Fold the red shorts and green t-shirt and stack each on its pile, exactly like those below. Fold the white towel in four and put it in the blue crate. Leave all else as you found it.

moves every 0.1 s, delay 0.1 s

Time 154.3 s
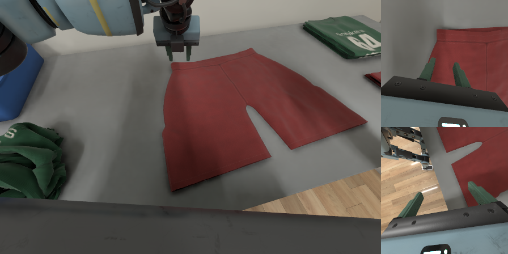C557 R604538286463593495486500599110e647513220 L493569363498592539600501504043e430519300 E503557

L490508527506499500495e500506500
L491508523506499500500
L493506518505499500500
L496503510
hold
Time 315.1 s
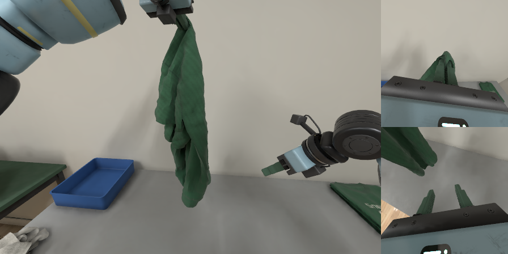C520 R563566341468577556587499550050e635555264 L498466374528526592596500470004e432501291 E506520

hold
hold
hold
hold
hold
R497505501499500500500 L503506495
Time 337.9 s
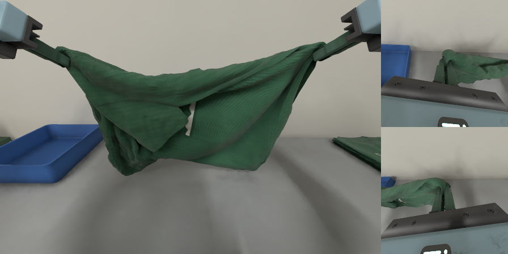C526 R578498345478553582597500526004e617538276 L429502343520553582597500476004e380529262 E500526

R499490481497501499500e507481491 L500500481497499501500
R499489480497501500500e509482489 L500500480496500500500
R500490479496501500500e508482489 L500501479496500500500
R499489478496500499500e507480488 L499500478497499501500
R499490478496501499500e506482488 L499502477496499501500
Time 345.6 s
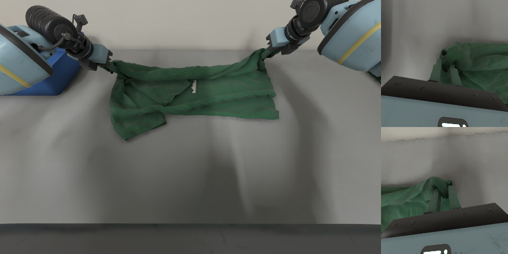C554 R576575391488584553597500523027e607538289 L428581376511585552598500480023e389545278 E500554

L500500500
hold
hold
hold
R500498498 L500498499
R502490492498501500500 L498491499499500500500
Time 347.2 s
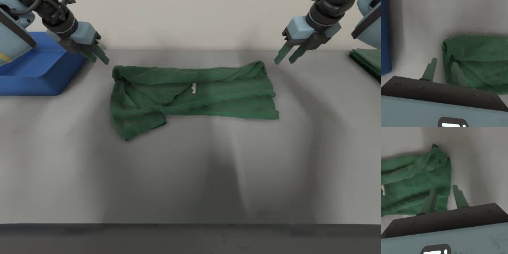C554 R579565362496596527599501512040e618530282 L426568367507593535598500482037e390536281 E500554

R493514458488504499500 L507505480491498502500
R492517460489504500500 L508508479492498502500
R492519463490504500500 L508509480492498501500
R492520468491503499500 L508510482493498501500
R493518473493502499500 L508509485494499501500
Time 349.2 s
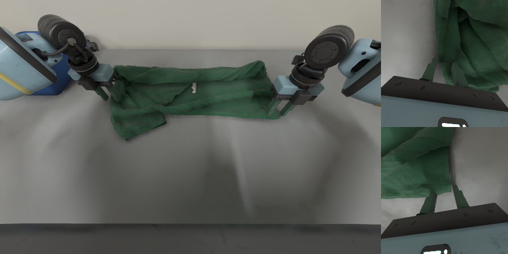C554 R574592330495600500600505502040e628541272 L433592345507599508599495487037e387546277 E500554

R500507500 L500507500
R500504500 L500504500
R500502501 L500503500
hold
hold
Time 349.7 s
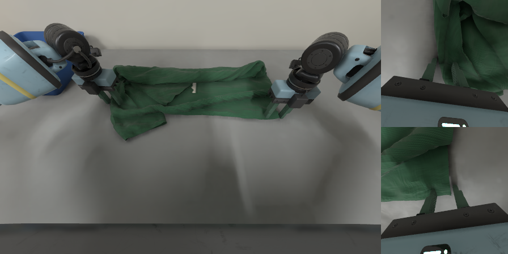C554 R574595330495600500600505501040e628543273 L433595345507599508599495487037e387547277 E500554

hold
R498501500500500500495 L501500500500500500495
R497501500500500500489 L502500500500500500490
R497501500 L503500500
R497501500500500500494 L504500500500500500494
R497501500 L504500500
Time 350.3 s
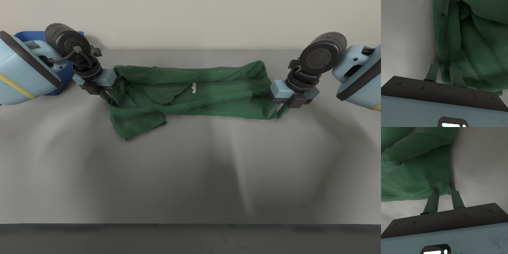C554 R573595330495600500600505501029e628543273 L434595345507599508599494487027e388547277 E500554

R497501500500500500495 L503501499500500500494
R497501500 L503501499
R497501500500500500494 L503500500500500500492
R497501500 L504500500500500500492
R497502500500500500494 L505501499500500500495
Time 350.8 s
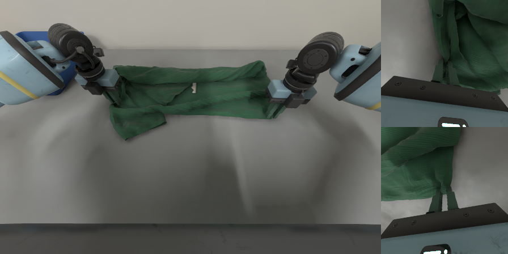C554 R571595330494600500600506501012e627543274 L436595345507599508599494487005e388548278 E500554

R496501500500500500494
R496502500
hold
hold
hold
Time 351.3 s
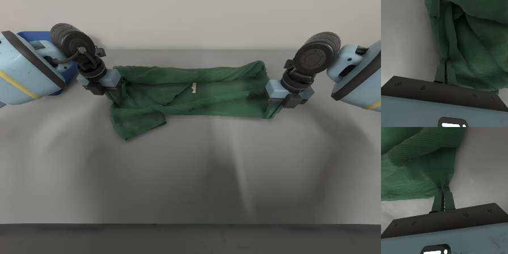C554 R569595330494600501600506501004e626543274 L437595345507599508599494487002e389548278 E500554

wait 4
R499494502501500500500 L501494501500498500500
R499486503502500501500 L501487501500496499500
R499480504503500501500e502488499 L501482501500495499500
R500478504504500501500e502487499 L501480501500495499500
R500477505504500502500 L501477501500495498500
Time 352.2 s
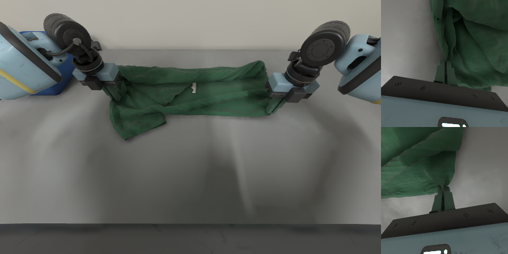C554 R569588332493600504600507501004e627540274 L438589345507599509600494493002e389546279 E500554

R500476505504500502500 L501477501500494498500
R500474506504501502500 L501475502501495498500e499487500
R499472507505501502500 L501473502503497498500
R500470508506501502500 L500471503505498498500
R500470509506501503500 L500470503505499497500
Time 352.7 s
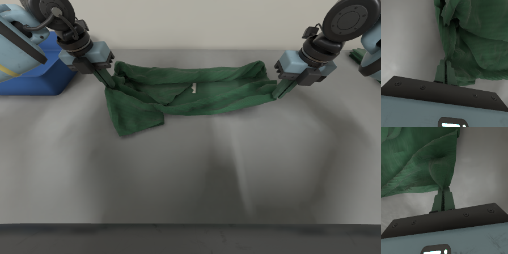C554 R569572335489598514599511501004e628534273 L438573346510598514599490501002e388539279 E500554

R500469510506501503500 L500468503506499497500
R500468510506501503500 L499468504506499497500
R500466510506501503500 L499466504507499497500
R501466511506501502500 L500465504507498497500
R501465512507501502500e498485501 L500464504507498497500
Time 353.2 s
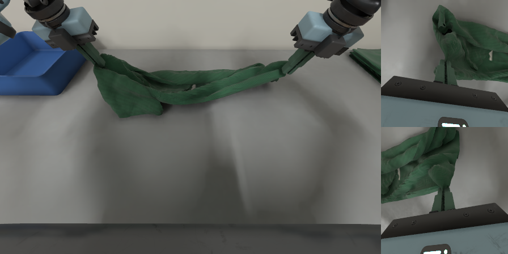C554 R569556341484596524599516501004e627530274 L438557348515596525599484501002e387534278 E500554

R501464512507501503500 L500463504507499497500
R501463511507501503500 L500462504507499497500
R500463510507502503500 L500462504507499497500
R500462509508502503500 L500461504507499497500
R500462508508501503500 L499460503508498497500
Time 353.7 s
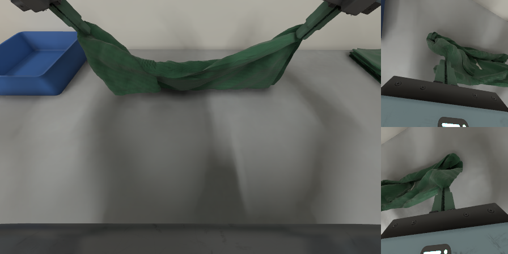C554 R569536347480591537598521501004e625523274 L438536351520591538598478501002e387527277 E500554

R501461506508501504500e498485498 L500460502508498497500
R500461505507502503500 L500460502507498497500
R501461504507502503500 L500460502507498497500
R500461503507502503500 L500461501508498497500
R500461502508503503500 L500461501508498497500
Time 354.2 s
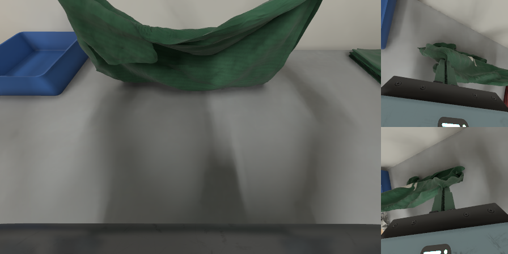C554 R569514350476583550596527501004e623515275 L438514352523583551596473501002e389518277 E500554

R500461501508503502500 L500460501507497497500
R500461502507503502500e493482498 L500460501507497498500
R500461502507502503500 L500461501507498498500
R500461502507502503500 L499462500507498497500
R500462502507503502500 L500462500507497497500
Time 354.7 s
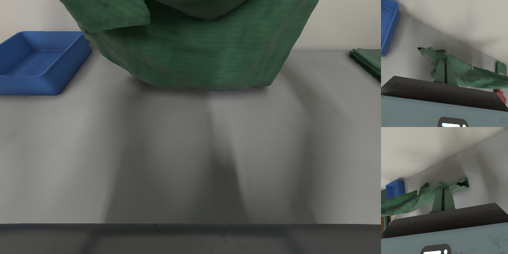C554 R569492351474574562595532501004e619506274 L438492352524574562595468501002e393509277 E500554

R500463501507503502500 L500463500507497498500
R500464501507502502500 L500464500507497498500
R501465501507502502500 L500465500507497498500
R500465501507503502500e491482496 L500465499507498498500
R501466501506503502500 L499466499506498498500
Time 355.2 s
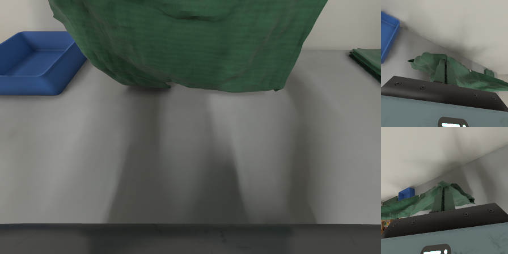C554 R569472352475565572593536501004e613498274 L438472353524565573593464502002e398499276 E500554

R500467501506502502500 L499468499506498498500
R500470502506502502500 L500470500506498498500
R500470501506502502500 L500470500506498498500
R501471500505502502500e485488501 L500472499505498498500
R501473500505502502500 L500474498505498498500
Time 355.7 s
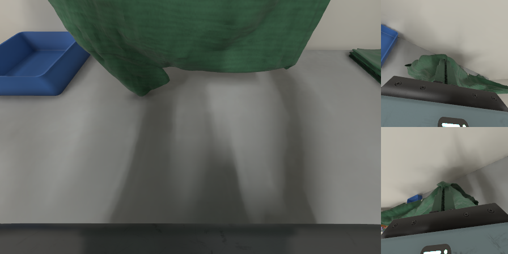C554 R569455353475555579592540501004e607489272 L438455352523556580592460501002e404490274 E500554

R500476501505502501500 L500475499505498499500
R500477501504502501500 L500477499504498499500
R500479500504501501500 L500479498504499499500
R500481500504501501500e487492500 L500482499503499499500
R500489500502501501500 L500489499502499499500
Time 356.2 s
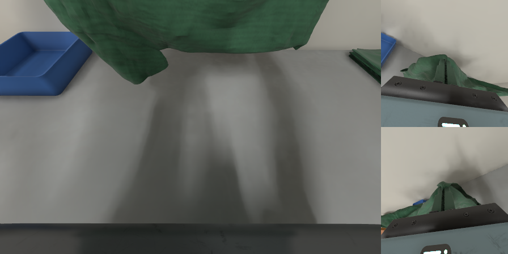C554 R569442353476549584591542502004e599483271 L438442352522549585591458500002e410483271 E500554

L500497500
hold
hold
hold
E500497
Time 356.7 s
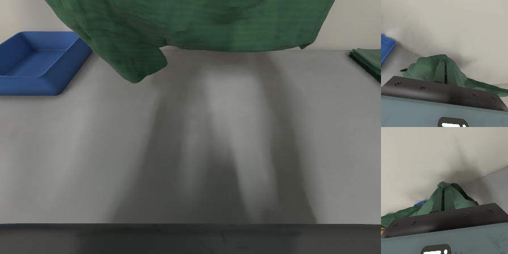C554 R569440353476548585591542501004e597481272 L438440351522548585591458501002e411481270 E500554

E500479
E500449
E500415
E500389
E500377
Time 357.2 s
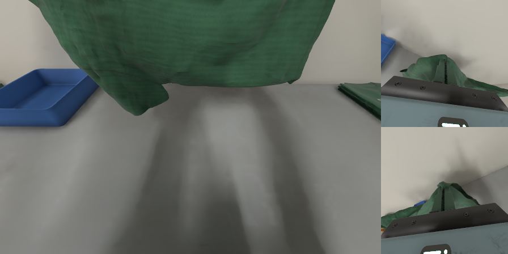C537 R569447348476548585591542501004e597488267 L438447347522548585591458500002e412488266 E500537

E500381
E500403
E500437
hold
hold
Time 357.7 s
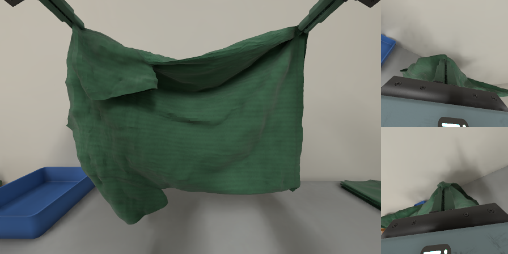C509 R570459346477548585591542501004e597500264 L438459345522548585591458500002e412500263 E500509

hold
hold
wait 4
B499500500
B494498500
B485494500
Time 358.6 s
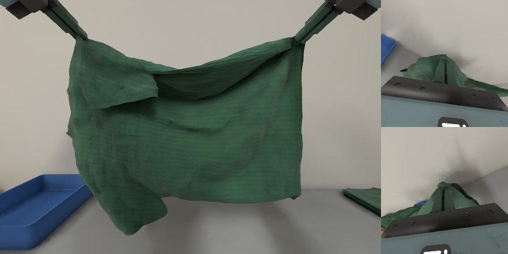C509 R570459346477548585591542501004e597500264 L438459345522548585591458500002e412500263 E500509

B476489500
B467485501
B459482501
B452480501
B447478501
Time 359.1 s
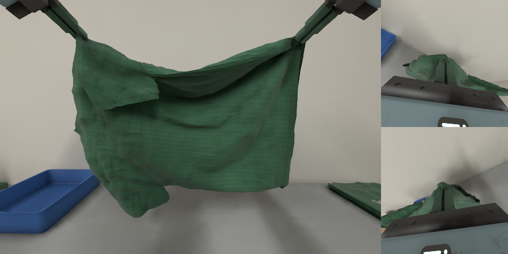C509 R570459346477548585591542501004e597500264 L438459345522548585591458500002e412500263 E500509

B443476501
R501499499 B440475501
B439474501
B439474501
B441475501
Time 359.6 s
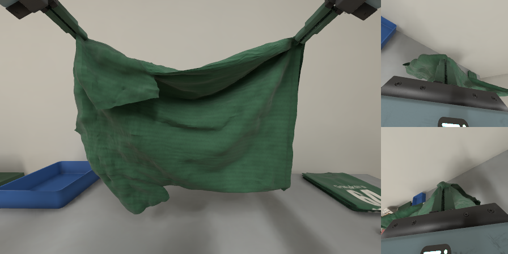C508 R570459346477548585591542501004e595500268 L438459345522547585591458500002e410500267 E500509

B444476500
B448478500
B454480501
B461483501
B468486501
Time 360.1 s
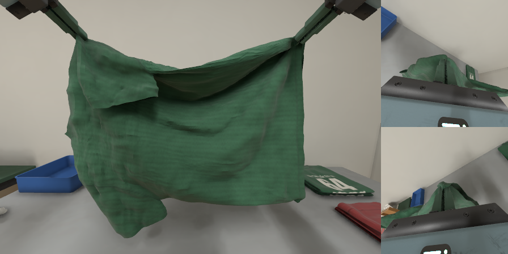C508 R570459346477547585591542501004e596500267 L438459344522547585591458500002e410501266 E500509

B476490500
B485494500
hold
hold
hold
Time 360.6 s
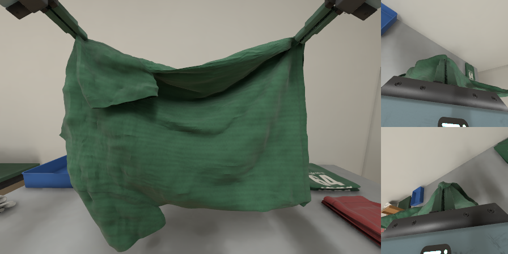C508 R570459346477547585591542501004e597500265 L438459344522547585591458500002e411500264 E500509

hold
hold
hold
hold
hold
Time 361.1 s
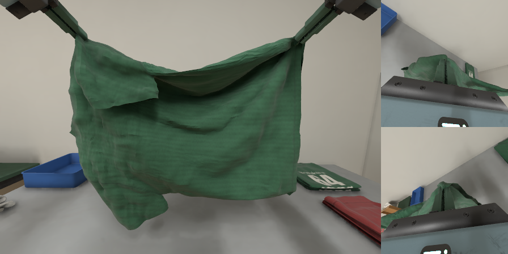C508 R570459346477548585591542501004e597500264 L438459345522548585591458500002e412500264 E500509

hold
E500512
E500538
E500569
E500588
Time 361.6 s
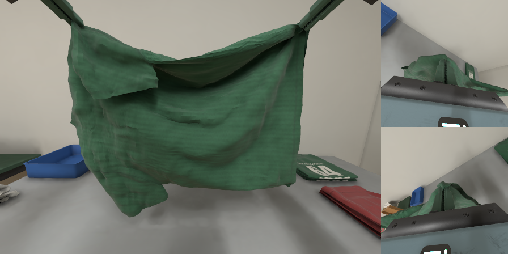C514 R570457346477548585591542501004e597498264 L438457345522548585591458500002e412498263 E500514

E500586
E500561
hold
hold
hold
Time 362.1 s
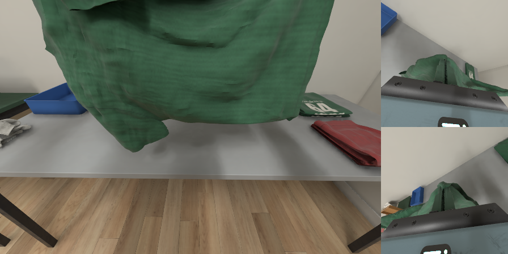C534 R569448348476548585591542501004e597489266 L438448346522548585591458500002e412489265 E500534

hold
hold
hold
hold
hold
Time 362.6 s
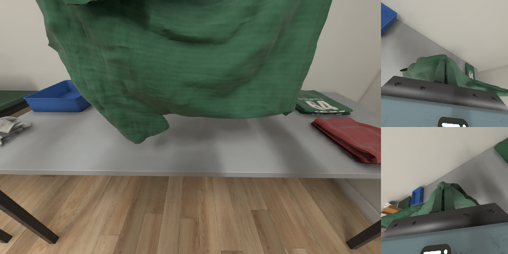C534 R569448348476548585591542501004e597489267 L438448347522548585591458500002e412489265 E500534

hold
hold
hold
hold
R501500488499500500500 L499501488499500500500
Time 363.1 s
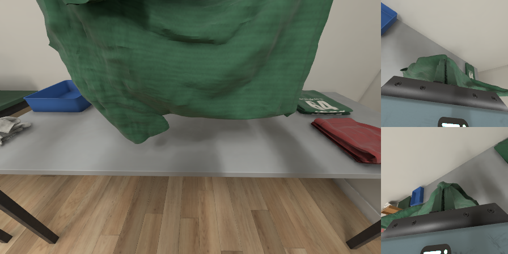C534 R569448348476548585591542501004e597489267 L438448347522548585591458500002e412489265 E500534

R501501477498499500500 L498501477498501500500
R502501470497498500500 L497501470497502500500
R502503468496498500500 L497503468496502500500
R502505468496498500500 L496506468495502500500
R502506468495498500500 L497508468495502500500
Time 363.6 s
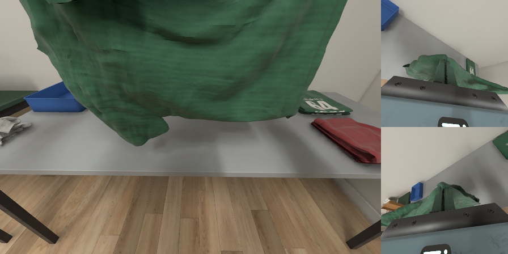C534 R570449334475552582591542502004e603491264 L437449333524552582591458500002e405490263 E500534

R502507469495498500500 L497510469495502500500
R502508471495498500500e513502492 L497511472495502500500
R501510477494497500500 L498513477495502500500
R500512482494497500500 L500515482494502500500
R500518487494498499500 L500520487494503500500
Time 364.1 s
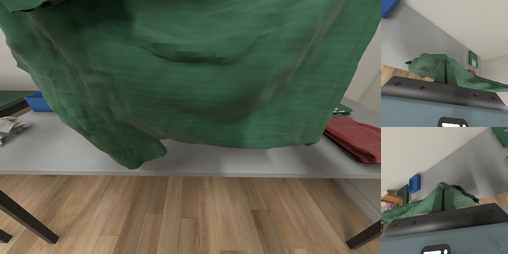C534 R571453319471559575591542501004e610492261 L435455318526559576591458501002e397494260 E500534

R501524491494498499500 L499525491494503501500
R500533493495497498500 L499533493494502502500
R500540494495497498500 L500540493494502502500
R500545495494498498500 L501545494494503502500
R500548495494498498500e521528499 L500547495494503501500
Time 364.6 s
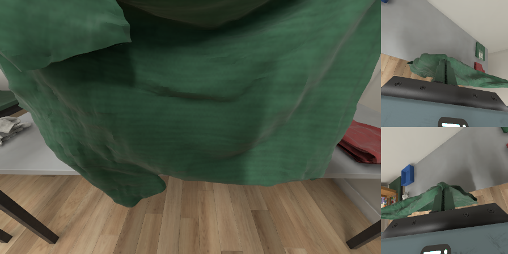C534 R572471314470567567592540501004e617502263 L436473313528568568592461501002e389503260 E500534

R499547496494497499500e521527496 L500547497494503501500
R500545497494497499500e521521490 L500545497494502502500
R500543499494498499500e519519489 L500542498495502501500e482520489
R500542499494498499500e515521492 L500541499495502501500e482517487
R500541499495498499500 L499541499495502501500e485520490
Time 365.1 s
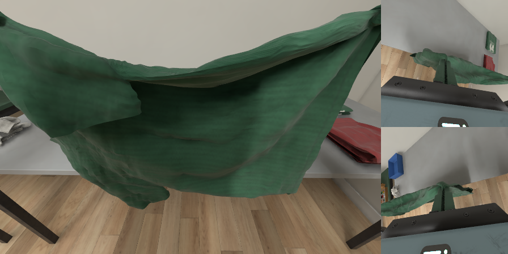C534 R571499313469576557593537501004e631518259 L436501311529576559593463501002e377519257 E500534

R500540500495498499500 L500541500494502500500e488519492
R500540500495498500500 L500540500494502500500
R500538500495498500500 L500539501495502501500
R501537501495498499500 L500538501496502501500
R500537502495498499500 L499536501496502501500
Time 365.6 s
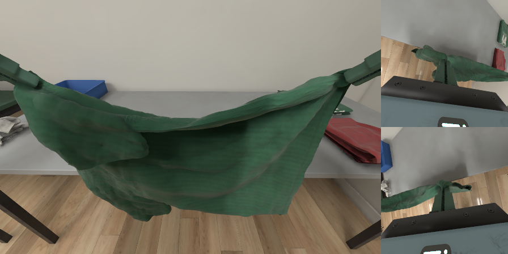C534 R571519312468581550593536501004e636527256 L436521311530581550593464501002e372528253 E500534

R500535502496498499500 L499534502496502500500
R501533502496498499500 L500533502496502500500
R500532502496499500500 L500532502496501501500
R500530503496499500500 L500530503496501501500
R500527503497499499500 L500528503496501500500
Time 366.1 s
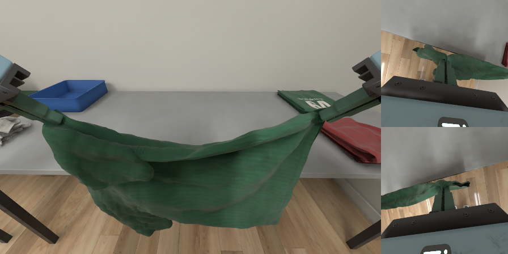C534 R571540314468585541594535501004e639537253 L436541312531585542594465501002e368537249 E500534

R500525503497499499500 L500526503497501500500
R501523503497499500500 L500523503498501500500
R501520503498499500500 L500519503498501501500
R500511501 L500511501
R500503500 L500503500
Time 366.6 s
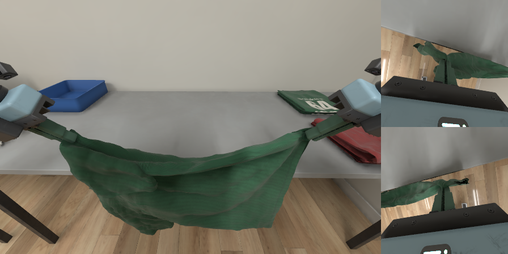C534 R571551315468587537594534501004e640541251 L436553314531587538594466501002e367541248 E500534

hold
hold
hold
hold
hold
